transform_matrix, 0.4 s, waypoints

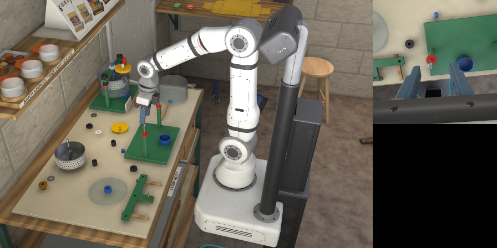R 429 -55 224, 13 0 -99, 2 -100 0, 44. Base. Camera -59 1166 1166, 21 -77 -60, -96 -26 1
matrix: 0.991 0.025 0.130 0.429 0.025 -1.000 0.000 -0.055 0.130 0.003 -0.992 0.224; gripper: 0.044
base: 0.000 0.000 0.000

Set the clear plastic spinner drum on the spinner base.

matrix: 0.930 -0.358 0.081 0.437 -0.356 -0.934 -0.034 -0.207 0.088 0.002 -0.996 0.234
base: 0.000 0.000 -0.001
